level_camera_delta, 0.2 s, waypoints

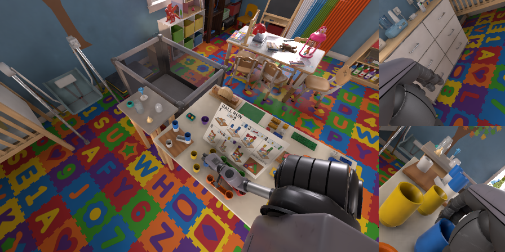R 110 881 291, -12 95 29, -62 -30 73, 39, tips 15 17 124, 23 71 125, 5 72 125, -11 40 66, -27 38 59. L -321 762 -290, -7 100 5, 98 6 17, 96, tips 15 12 123, 26 -105 124, 5 -106 125, -16 -106 122, -40 -102 103. Base. Head -56 58. Camera 924, 0 84 54, 100 0 0

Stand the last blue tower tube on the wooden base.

R500500500500500500484t501512498i500497499m500495499r500500498l500500498 L500500500 B500500500
